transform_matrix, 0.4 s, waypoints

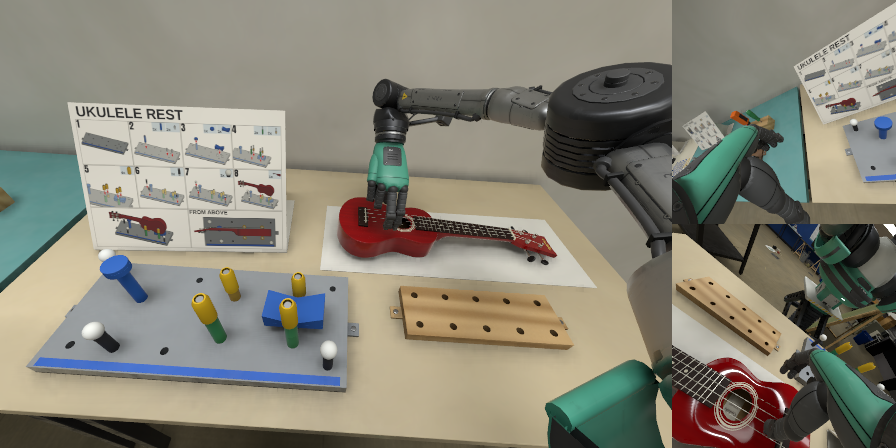R 509 -298 108, -1 0 -100, -93 38 1, 68, tips 15 5 125, 24 88 126, 6 88 126, -10 41 66, -22 39 60. L 448 420 324, 0 -1 -100, -100 0 0, 96, tips 15 12 123, 21 -106 124, 4 -106 125, -13 -107 122, -28 -104 102. Base. Head -20 36. Camera 139 -28 474, 68 -28 -68, -34 -94 5
right matrix: -0.376 -0.926 -0.012 0.509 -0.927 0.376 0.003 -0.298 0.002 0.012 -1.000 0.108; gripper: 0.068; thumb: 0.015 0.005 0.125; index: 0.024 0.088 0.126; middle: 0.006 0.088 0.126; ring: -0.010 0.041 0.066; little: -0.022 0.039 0.060
left matrix: -0.001 -1.000 -0.001 0.448 -1.000 0.001 -0.007 0.420 0.007 0.001 -1.000 0.324; gripper: 0.096; thumb: 0.015 0.012 0.123; index: 0.021 -0.106 0.124; middle: 0.004 -0.106 0.125; ring: -0.013 -0.107 0.122; little: -0.028 -0.104 0.102
base: 0.000 0.000 0.000
head: -0.347 0.627

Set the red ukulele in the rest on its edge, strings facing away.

right matrix: -0.375 -0.927 -0.011 0.509 -0.927 0.375 0.004 -0.299 0.001 0.012 -1.000 0.108; gripper: 0.069; thumb: 0.015 0.004 0.125; middle: 0.006 0.089 0.126; ring: -0.010 0.041 0.065; little: -0.021 0.039 0.060
left matrix: -0.001 -1.000 -0.001 0.448 -1.000 0.001 -0.006 0.419 0.006 0.001 -1.000 0.325
base: -0.013 -0.053 0.000
